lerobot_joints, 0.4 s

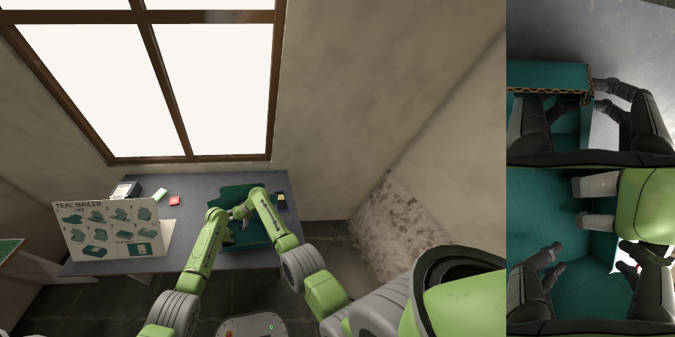R joints -13 -1 52 32 57 -89 -57, 533 37 71, 5 53 -85, -2 85 53, 83, tips 18 -49 147, 18 50 147, -18 49 147, -18 -49 147. L joints -17 -12 50 46 28 -102 -39, 462 97 6, 0 6 -100, -3 100 6, 6, tips 18 4 125, 18 -18 128, -18 -20 129, -18 2 128. Torso joints 795. Base. Camera 114 -11 864, 70 -10 -71, -14 -99 0
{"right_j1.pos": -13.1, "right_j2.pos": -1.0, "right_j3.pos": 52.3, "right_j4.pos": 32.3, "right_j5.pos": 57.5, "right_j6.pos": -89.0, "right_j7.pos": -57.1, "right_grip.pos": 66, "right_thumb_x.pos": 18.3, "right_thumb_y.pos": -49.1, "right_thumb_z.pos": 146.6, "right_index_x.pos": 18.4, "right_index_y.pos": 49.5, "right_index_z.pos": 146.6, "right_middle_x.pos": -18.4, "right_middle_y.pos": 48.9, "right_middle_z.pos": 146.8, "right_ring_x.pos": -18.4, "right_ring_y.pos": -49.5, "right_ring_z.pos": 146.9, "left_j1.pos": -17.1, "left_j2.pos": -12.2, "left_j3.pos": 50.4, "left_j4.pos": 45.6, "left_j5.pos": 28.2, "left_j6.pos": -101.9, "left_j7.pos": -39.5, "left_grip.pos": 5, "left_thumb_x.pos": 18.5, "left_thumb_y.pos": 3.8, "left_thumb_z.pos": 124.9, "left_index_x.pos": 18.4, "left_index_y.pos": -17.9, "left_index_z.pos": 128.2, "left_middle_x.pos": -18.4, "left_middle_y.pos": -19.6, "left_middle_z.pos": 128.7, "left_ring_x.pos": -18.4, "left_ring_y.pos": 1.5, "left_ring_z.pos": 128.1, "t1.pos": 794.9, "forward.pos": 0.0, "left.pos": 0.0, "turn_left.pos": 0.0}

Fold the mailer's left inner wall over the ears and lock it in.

{"right_j1.pos": -13.1, "right_j2.pos": -1.1, "right_j3.pos": 52.4, "right_j4.pos": 32.3, "right_j5.pos": 57.5, "right_j6.pos": -89.0, "right_j7.pos": -57.0, "right_grip.pos": 66, "right_thumb_x.pos": 18.3, "right_thumb_y.pos": -49.3, "right_thumb_z.pos": 146.6, "right_index_x.pos": 18.4, "right_index_y.pos": 49.4, "right_index_z.pos": 146.3, "right_middle_x.pos": -18.4, "right_middle_y.pos": 48.9, "right_middle_z.pos": 146.8, "right_ring_x.pos": -18.4, "right_ring_y.pos": -49.9, "right_ring_z.pos": 146.9, "left_j1.pos": -16.8, "left_j2.pos": -12.3, "left_j3.pos": 50.7, "left_j4.pos": 45.7, "left_j5.pos": 28.8, "left_j6.pos": -102.1, "left_j7.pos": -39.6, "left_grip.pos": 0, "left_thumb_x.pos": 18.4, "left_thumb_y.pos": 1.7, "left_thumb_z.pos": 123.6, "left_index_x.pos": 18.4, "left_index_y.pos": -3.0, "left_index_z.pos": 119.6, "left_middle_x.pos": -18.4, "left_middle_y.pos": -3.1, "left_middle_z.pos": 119.1, "left_ring_x.pos": -18.4, "left_ring_y.pos": -18.3, "left_ring_z.pos": 114.0, "t1.pos": 795.0, "forward.pos": -0.1, "left.pos": 0.1, "turn_left.pos": 0.0}
